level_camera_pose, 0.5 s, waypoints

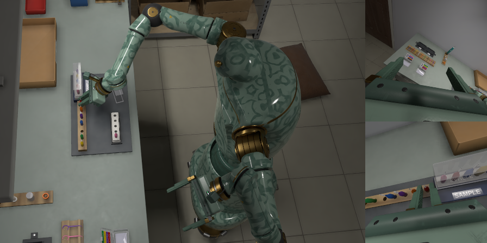R -274 1744 1093, -69 72 -9, -12 0 99, 18. L 103 1376 506, -81 53 -25, -40 -20 89, 110. Base. Camera 2573, 7 86 50, 100 -8 0
R431936523431572491488500599018 L526844377419553475460480589110 B500500500

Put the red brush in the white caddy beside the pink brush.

R431936523431572492488500599009 L526844376
